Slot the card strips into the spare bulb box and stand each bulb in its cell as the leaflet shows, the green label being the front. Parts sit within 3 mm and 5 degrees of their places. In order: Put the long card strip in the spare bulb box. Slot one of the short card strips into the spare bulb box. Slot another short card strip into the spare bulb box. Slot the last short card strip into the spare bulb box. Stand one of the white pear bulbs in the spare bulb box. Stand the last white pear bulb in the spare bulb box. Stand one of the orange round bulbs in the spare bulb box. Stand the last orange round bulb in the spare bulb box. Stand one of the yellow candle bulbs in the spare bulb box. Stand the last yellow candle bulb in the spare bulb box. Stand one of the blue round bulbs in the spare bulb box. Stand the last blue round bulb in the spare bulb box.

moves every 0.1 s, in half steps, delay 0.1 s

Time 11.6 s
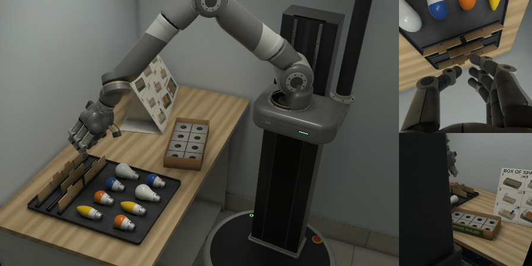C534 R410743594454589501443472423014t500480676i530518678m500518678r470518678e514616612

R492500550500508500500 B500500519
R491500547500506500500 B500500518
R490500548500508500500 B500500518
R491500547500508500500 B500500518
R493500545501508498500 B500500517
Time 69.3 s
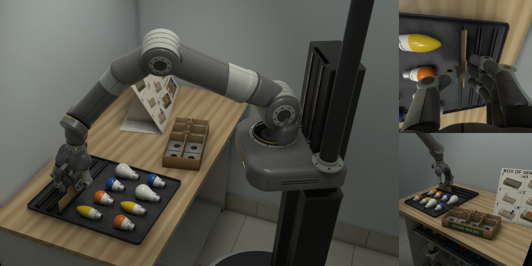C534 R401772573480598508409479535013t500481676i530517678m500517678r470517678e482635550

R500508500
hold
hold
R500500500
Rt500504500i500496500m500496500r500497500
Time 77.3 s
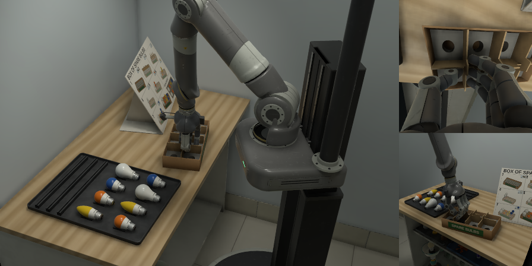C534 R499771638503598517514483597011t500482676i530515678m500516678r470516678e503611589

hold
hold
hold
R500490500
R498476499
R498456496
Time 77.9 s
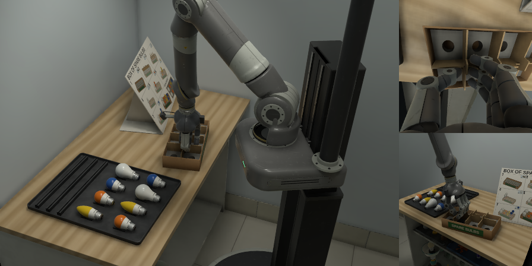C534 R499768638502598517514483597013t500480676i530517678m500517678r470517678e504610587

R495442492499500502500
R489434481497502501500
R482438469497504498500
R474462459496504495500
R470486457494506494500
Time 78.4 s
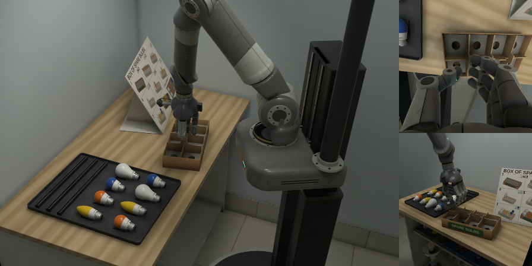C534 R495753631503599515517485598014t500480676i530517678m500517678r470517678e509602568

R476504468495504492500
R485514479497502493500
R493510488
hold
R502500501
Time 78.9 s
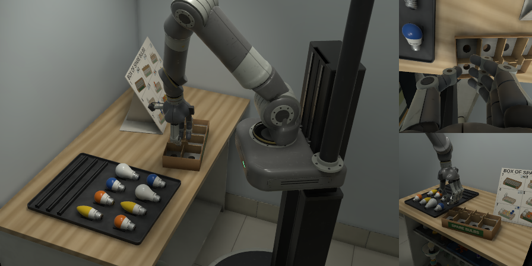C534 R491754626507599512518487597014t500480676i530517678m500517678r470517678e505606562

hold
Ri500501501m500501500r500501501
Rt500490504i500516505m500511504r500516505
Rt500468508i500552506m500534507r500553506
Rt500446505i500584492m500552504r500584492
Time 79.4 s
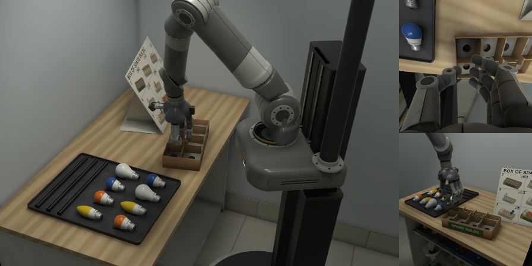C534 R491754626507599512518487597034t500472679i530534683m500529682r470534683e505605563

Rt500440498i500586477m500561496r500586477
Rt500453493i500558475m500544493r500558475
hold
Rt500486495i500512490r500512490
Rt500493497i500506495
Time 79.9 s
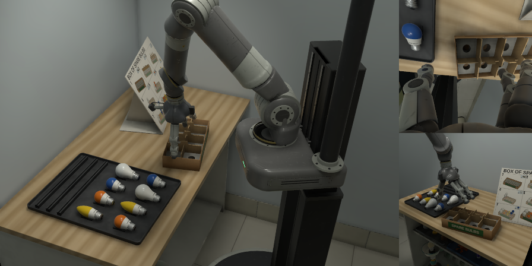C534 R491754626507599512518487597152t500411677i530621660m500589678r470622660e505605563

R498500499t500500499m500496500r500503497
R491500487499502502500t500510499m500488500
R483500475498504503500t500511500m500488500
R469500456497506505500t500511499m500489499
R458500440495506508500t500508500m500489500
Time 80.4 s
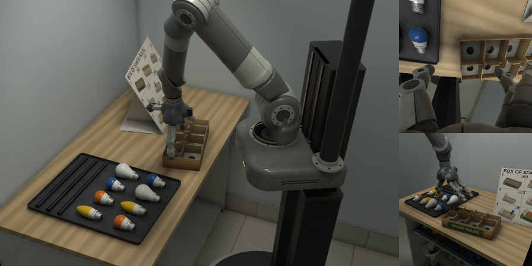C534 R487754620505599510521489597133t500420676i530625657m500577678r470621660e505605560

R449498427495506508500t500507500m500488500
R446496421493506503500t500506500m500488500
R443498418491508499500t500506500m500488500
R442502420490508494500t500507499m500488500
R441508422489508488500t500508499m500488500
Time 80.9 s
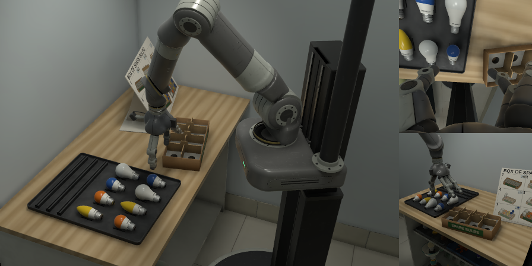C534 R472754598504600503528496596106t500429676i530625657m500559678r470621660e505607547

R443514423487508482500t500509499m500488500
R446522428487508480500t500509500m500488500
R453526439488508478500t500509500m500489500
R466522457491506485500t500510500m500495500
R480516473492504490500t500510500m500496500
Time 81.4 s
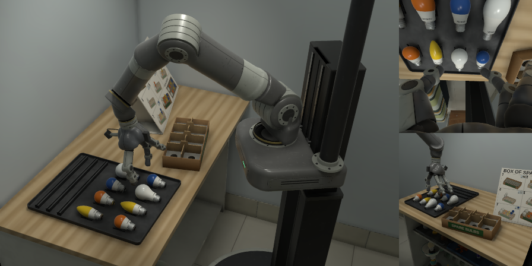C534 R459759580522597493535499594078t500441676i530625657m500543678r470621660e494621538

R491508487t500510500
R497502498498500499500t500512500
Rt500501500m500497500
Rt500507499i500497503m500486497r500501499
R500502500t500505500i500499500m500499500r500503497
